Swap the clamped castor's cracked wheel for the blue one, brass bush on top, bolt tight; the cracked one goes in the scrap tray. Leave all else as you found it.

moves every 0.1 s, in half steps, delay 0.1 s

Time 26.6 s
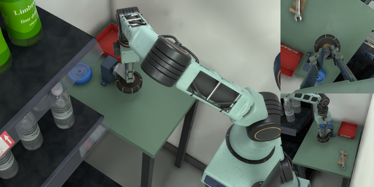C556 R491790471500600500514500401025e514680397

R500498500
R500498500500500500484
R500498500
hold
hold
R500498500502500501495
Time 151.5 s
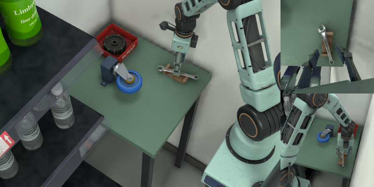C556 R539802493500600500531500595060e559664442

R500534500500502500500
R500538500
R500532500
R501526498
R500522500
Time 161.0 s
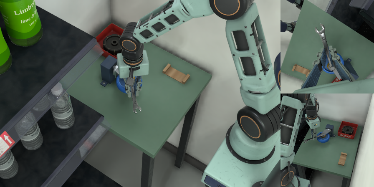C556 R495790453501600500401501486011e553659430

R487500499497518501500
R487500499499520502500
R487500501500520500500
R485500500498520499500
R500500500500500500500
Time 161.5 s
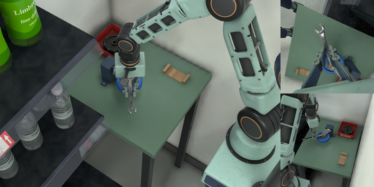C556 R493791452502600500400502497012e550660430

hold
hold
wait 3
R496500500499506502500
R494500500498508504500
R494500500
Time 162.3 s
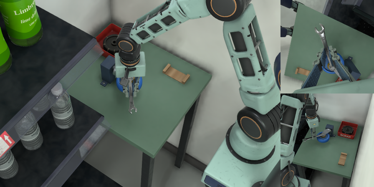C556 R493791452501600501400501494011e551660430

hold
hold
R498500499499500502500
R502498501499492502500
R506498502499488502500
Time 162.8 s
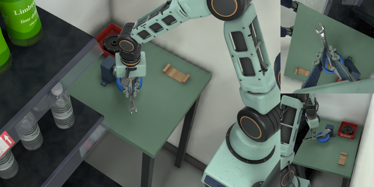C556 R493791453500600500400500492011e552659430

R506498500499486502500
R504498502500490500500
R502498501
R500498500
R500496500
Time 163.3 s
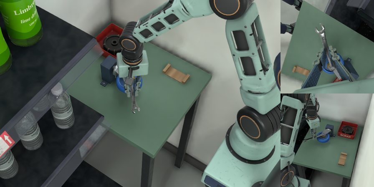C556 R494790453500600500401500485011e553659430

hold
hold
hold
R500496500
R500492500
R502484501
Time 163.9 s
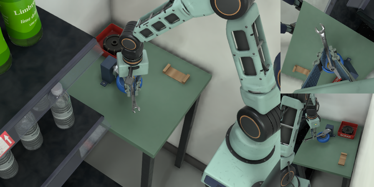C556 R494789453500600500401500485011e554659430

R503480503500502500500
R514484512500514500500
R526492521500528500500
R532496528500536500500
R534500529500538500500
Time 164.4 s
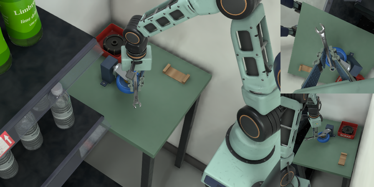C556 R499786457500600500400500503011e557656428

R534500529500538500500
R534500529501538498500
R534500529501536498500
R532500528500536500500
R532500528500538500500
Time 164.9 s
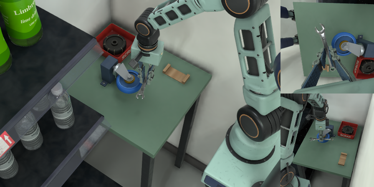C556 R508786465500600500407500537011e560655428

R533500531500538500500
R533500531500536500500
R534500529500536500500
R534500529501538498500
R532498528501538498500
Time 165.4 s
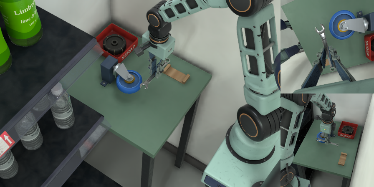C556 R517786473500600500427500568011e562655429

R531498530500536500500
R533500531500538500500
R534500529500538500500
R534500529501536498500
R532500528500536500500
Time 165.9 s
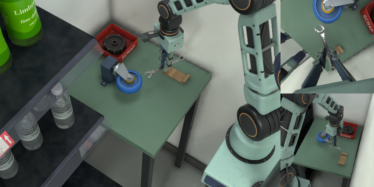C556 R526786481500600500455500589011e564655430

R532500528500538500500
R534500529500538500500
R532500528500536500500
R532504528501536498500
R529512525501536498500
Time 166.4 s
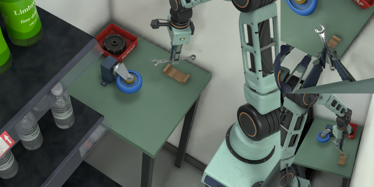C556 R535786489500600500489500599011e565656433

R526524521500538500500
R523538518500538500500
R513562512502534501500
R505582504502532501500
R500576500500524500500
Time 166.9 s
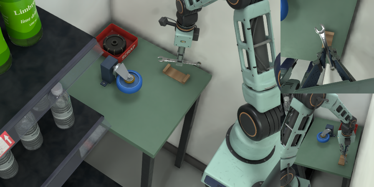C556 R539800493499600500523500597011e561663441

R500558500500518500500
R500538500
R500528500502504501500
R501524498
R501520498500500500500
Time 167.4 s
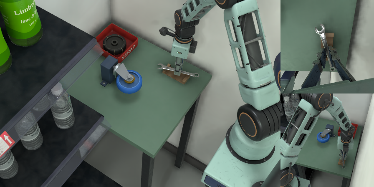C556 R539811493499600500531500595011e557668448

R500512500
hold
hold
R500502500500500500513
hold
hold
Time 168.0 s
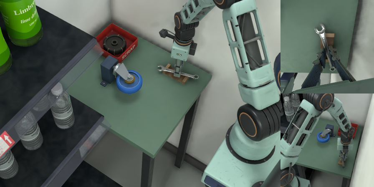C556 R539813493499600500531500595016e557669449

hold
R500496500
R498478499
R496458498500502500500
R489442495500506500500
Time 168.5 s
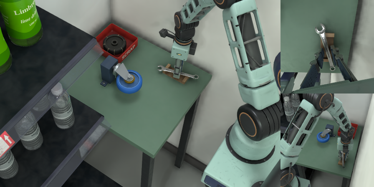C556 R539810493499600500531500595025e558667446

R480432492500512500540
R472422489498516499540
R469416485498518499540
R467416485500518500540
R467416486500518500540
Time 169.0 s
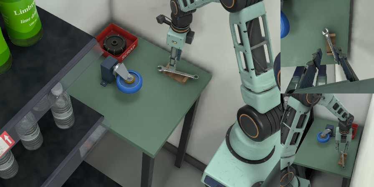C556 R533789490499600500544500590053e560657431

R470420488498518499540
R472426489498516499536
R478444491500512500500
R485466494500508500500
R493484497
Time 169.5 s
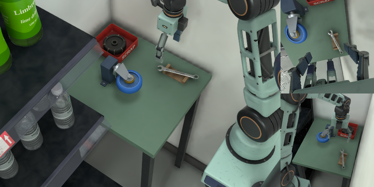C556 R526771487499600500556500583110e562653422

R498496499
hold
R500500500
hold
hold
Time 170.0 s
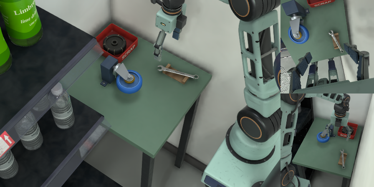C556 R525769486499600500557500582110e562653422

hold
hold
hold
hold
hold
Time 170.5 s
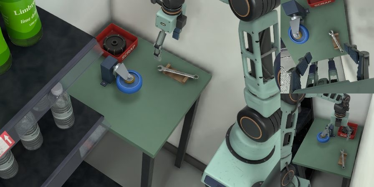C556 R525769486499600500556500583110e562653422

done
